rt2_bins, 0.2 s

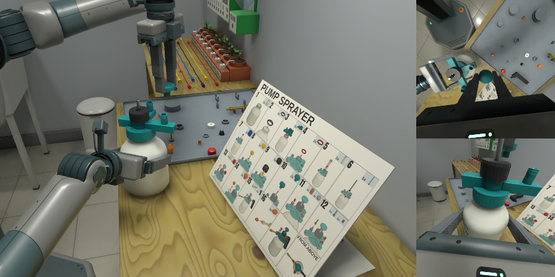R 456 189 93, 1 91 -42, 100 -2 0, 117. L 487 286 255, 0 1 -100, 20 98 1, 40. Base. Camera 836 -485 593, -25 82 -51, 96 29 0

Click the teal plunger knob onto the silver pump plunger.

0 128 128 128 128 128 128 41 119 97 144 128 128 104 194 128 128 128
